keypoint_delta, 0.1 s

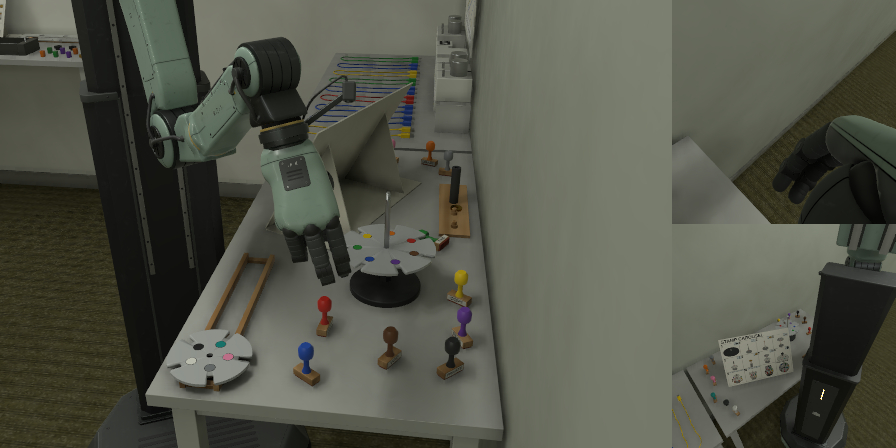R -10 468 792, 18 93 32, 16 29 -94, 52, tips 20 21 148, 31 92 150, 8 92 150, -13 48 80. Base. Camera 728, 0 47 88, 100 0 0

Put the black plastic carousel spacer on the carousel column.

R499498503500500503501502495t500500500i500500500m500500500r500500500 B500500503
